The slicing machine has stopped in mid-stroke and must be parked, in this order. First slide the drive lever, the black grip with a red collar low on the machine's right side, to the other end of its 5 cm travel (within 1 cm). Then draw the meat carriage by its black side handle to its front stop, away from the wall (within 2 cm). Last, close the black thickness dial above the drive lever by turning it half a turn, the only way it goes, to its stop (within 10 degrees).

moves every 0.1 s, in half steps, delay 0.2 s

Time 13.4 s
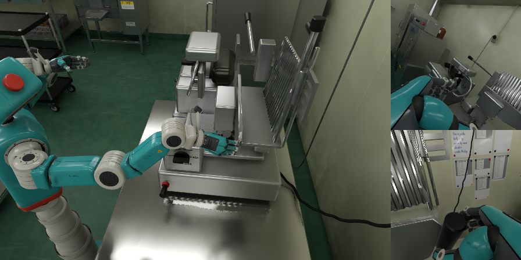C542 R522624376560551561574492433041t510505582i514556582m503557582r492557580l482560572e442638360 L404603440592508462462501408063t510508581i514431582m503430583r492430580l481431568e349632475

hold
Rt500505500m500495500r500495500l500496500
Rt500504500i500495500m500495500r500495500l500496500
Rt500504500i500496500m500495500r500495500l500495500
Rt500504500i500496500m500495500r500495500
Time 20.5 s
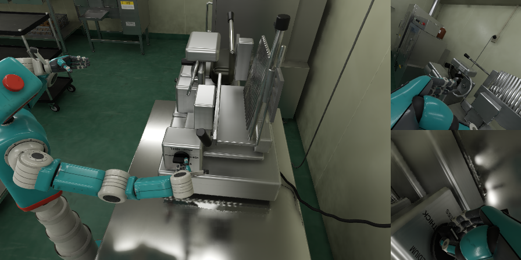C542 R491669394497496600500600504011t510520582i514541583m502541583r492541580l481541572e439659362 L404603440592508462462501408063t510508581i514431582m503430583r492430580l481431568e349632475

Rt501513495i500494497m500497498r500498499l501499500
Rt503526486i499487494m501493496r500496498
Rt506534476i499481490m500488494r500494498
R494498501499500494500
R494496501499500484500i499480490m501488494r501494498l500498500
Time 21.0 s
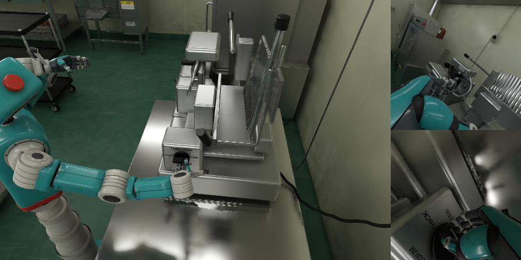C542 R491669394497496600501600504007t510522582i514540582m503540582r492540580l482536572e439659362 L404603440592508462462501408063t510508581i514431582m503430583r492430580l481431568e349632475

R493494500498500473500
R493492500495500466500i499479489r501494498l500499500
R494490501496500462500t503531478
R496490499497500460500
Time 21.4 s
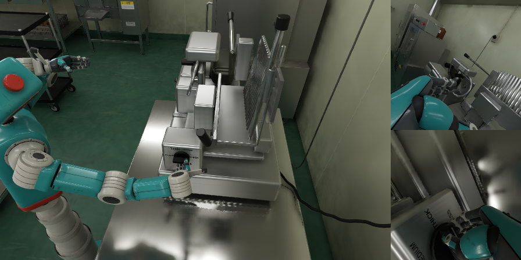C542 R491669394497497600511599503006t512524581i514540583m504540582r492539580l482535572e437662363 L404603440592508462462501408063t510508581i514431582m503430583r492430580l481431568e349632475

R496490499496500459500
R494490501496500459500
R494490501496500459500
R493490500495500461500
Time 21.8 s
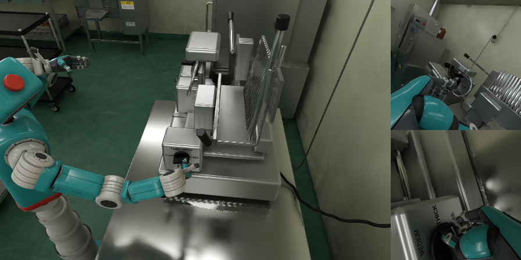C542 R490667394496502600538592500006t512524581i514540583m505540583r492539580l482535572e434668363 L404603440592508462462501408063t510508581i514431582m503430583r492430580l481431568e349632475

R492490501495500461500
R492492501497500460500t503530479i498478488m498487493r500493497
R492492501497500460500
R490492500496500459500
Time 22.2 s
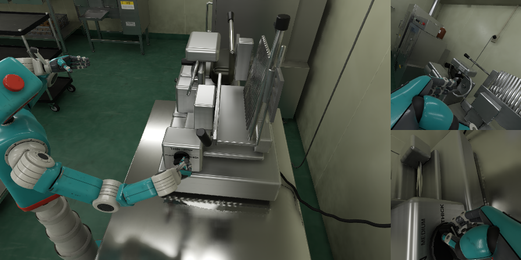C542 R490666394498507600566575496006t512524581i514540583m505540583r492539580l482535572e430675363 L405603440592508462462501408063t510508581i514431582m503430583r492430580l481431568e349632475

R490492500495500461500
R490492500495500461500
R489492502496500459500
R489494502496500459500
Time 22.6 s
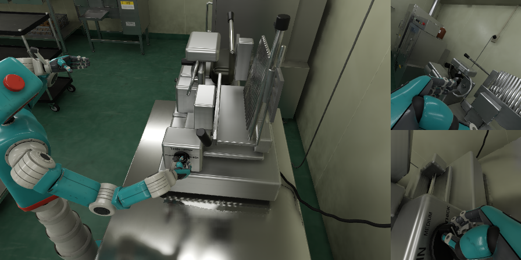C542 R489665394500510599584553494006t512524581i514540583m505540582r491538580l482535572e426679363 L405603440592508462462501408063t510508581i514431582m503430583r492430580l481431568e349632475

R490494500496500462500
R489494502496500462500
R489494502496500459500
R487496500496498459500t502530479m498487493r502493497
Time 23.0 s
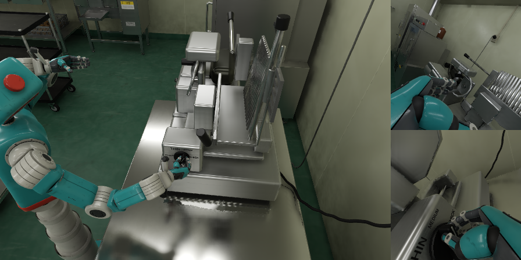C542 R488665394504513599596527493006t512524581i514540583m505540582r491538580l482535572e421683363 L405603440592508462462501408063t510508581i514431582m503430583r492430580l481431568e349632475

R487496500495498461500
R489496502495500461500
R489498502495500461500
R487498500496500459500
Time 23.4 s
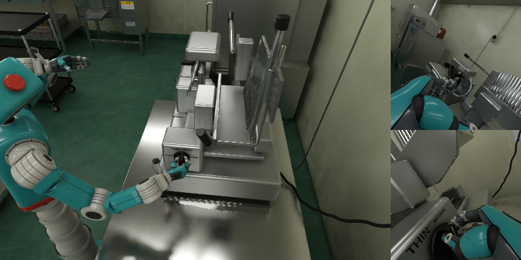C542 R487664394507515599600498493006t511524581i514540583m505540582r493539580l482535572e418686363 L405603440592508462462501408063t510508581i514431582m503430583r492430580l481431568e349632475

R487498500496500459500
R489500502495498461500
R489500502495498461500
R489500502495498461500
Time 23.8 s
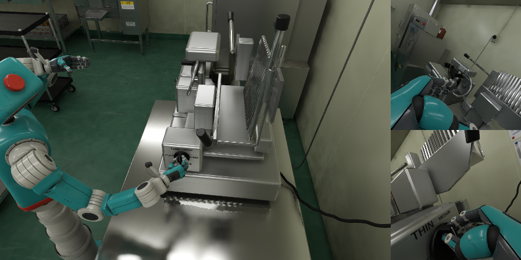C542 R485664394512515598595469493006t511524581i514540583m505540582r493539580l482535572e415687363 L405603440592508462462501408063t510508581i514431582m503430583r492430580l481431568e349632475

R489500502496500459500
R489502502496500459500e501500496
R489502502495498461500
R490502500495498461500
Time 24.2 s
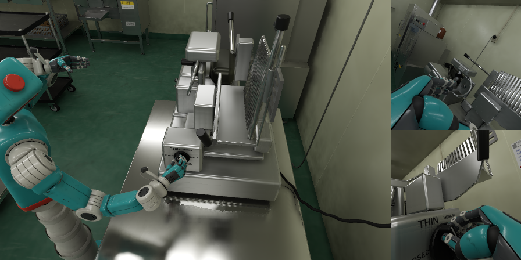C542 R484665395517514598582443494006t511524581i514540583m505539582r493538580l482535572e414688363 L404603440592508462462501408063t510508581i514431582m503430583r492430580l481431568e349632475

R489504502495498461500
R489504502495500461500
R490504500495498461500
R492504501496498459500
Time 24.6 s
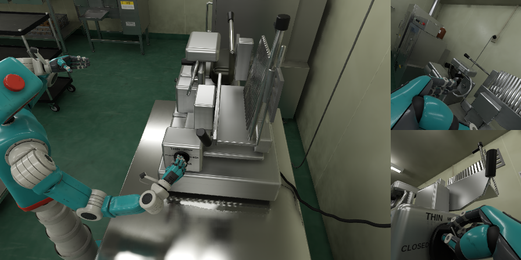C542 R483666395520512597563422497006t511524581i514540583m505539582r493538580l482535572e415687365 L404603440592508462462501408063t510508581i514431582m503430583r492430580l481431568e349632475

R492504501496498459500
R492506501495500461500
R492506501493500460500
R493506500493498460500
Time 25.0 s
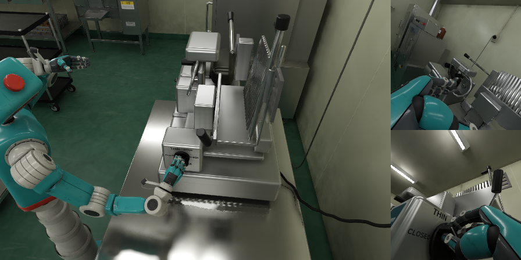C542 R483667395523509597541409499006t511524581i514540583m505539582r493538580l482535572e417686366 L404603440592508462462501408063t510508581i514431582m503430583r492430580l481431568e349632475

R493506500495498461500
R493506500495498461500
R494506501496498462500
R494504501495498466500
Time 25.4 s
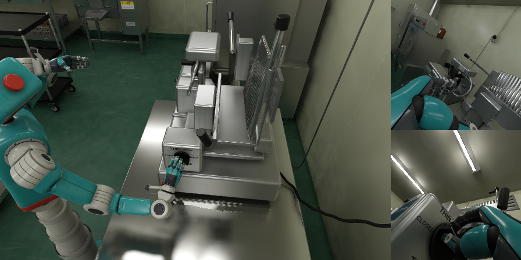C542 R482668395525506597514401503006t511524581i514540583m505539582r493538580l482535572e422683366 L404603440592508462462501408063t510508581i514431582m503430583r492430580l481431568e349632475

R496504499495500474500t502530480
R496502499496500479500
R494502501498500486500
hold
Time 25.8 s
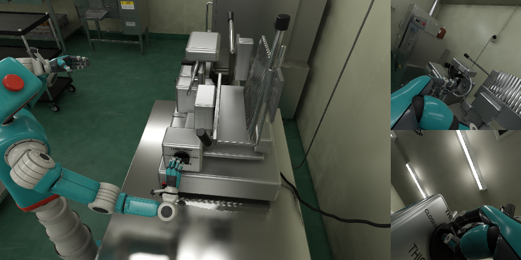C542 R482669395526502596488401506006t511524581i514540583m505539582r493538580l482535572e427677364 L404603440592508462462501408063t510508581i514431582m503430583r492430580l481431568e349632475

hold
hold
R494502491499498502500t499517492i499488495m499493497r500497499
R493500480499498504500t500501500i500499500m500499500r500499500
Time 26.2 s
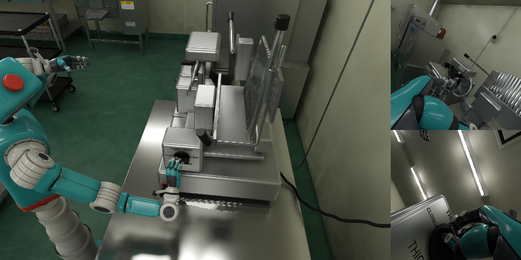C542 R482669395527501596483402506006t512524581i514540583m505539582r493538580l482535572e428676364 L404603440592508462462501408063t510508581i514431582m503430583r492430580l481431568e349632475

R489498464500500513500t500498500i500502500m500502500r500502500l500502500
R488496446503500520500t500496500i500503500m501503499r500504499l500504500
R488490436504500528500t500489500i500509499m501509499r500511500l500513500
R491484436503500535500t499478501i500519500m500519500r500520500l499522500
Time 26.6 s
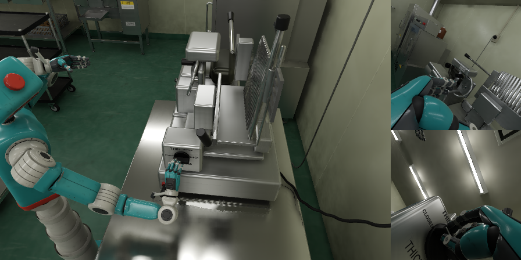C542 R481669391526503596489401506009t512523581i514542583m505541583r493539580l482536572e427678362 L404603441592508462462500408063t510508581i514431582m503430583r492430580l481431568e349632475

R489482442505500539500i500516500l499520499
R492482448505500536500t499488500m498511500r499512500l499514498
R492482461505500529500m498504500l501506498
R492484471504500521500t499499500
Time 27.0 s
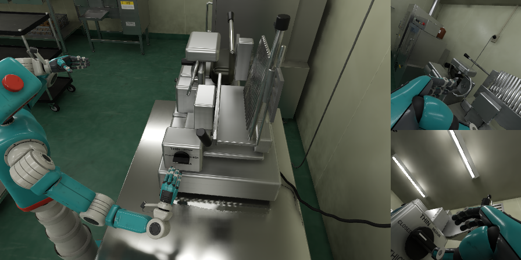C542 R480666376525507597517401503048t511502582i514560583m505559583r493559580l480559572e421683356 L404603440592508462462501408063t510508581i514431582m503430583r492430580l481431568e349632475

R494492485r500501500
R496496495500500503500
hold
hold
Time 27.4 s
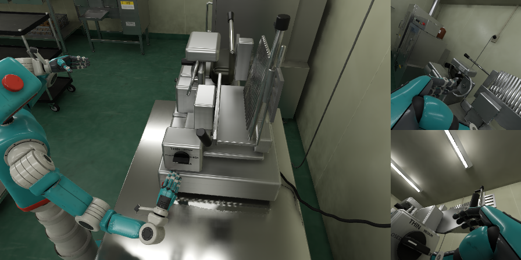C542 R479664372524508597526403501050t510501582i514561583m503561583r492561580l481562571e419684354 L404603440592508462462501408063t510508581i514431582m503430583r492430580l481431568e349632475

hold
hold
R497500500
R500500500
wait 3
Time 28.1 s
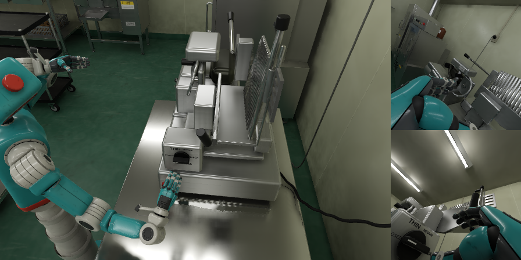C542 R480664372524508597526403501050t510501582i514561583m503561583r492561580l481562571e419684354 L404603440592508462462501408063t510508581i514431582m503430583r492430580l481431568e349632475

hold
hold
hold
hold
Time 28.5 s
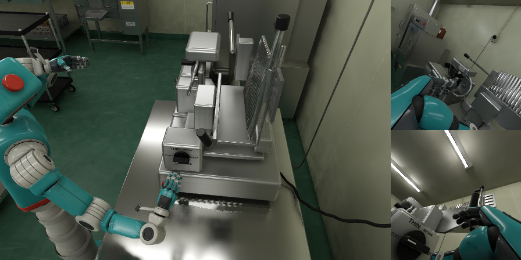C542 R480664372524508597526403501050t510501582i514561583m503561583r492561580l481562571e420684354 L404603440592508462462501408063t510508581i514431582m503430583r492430580l481431568e349632475

hold
hold
hold
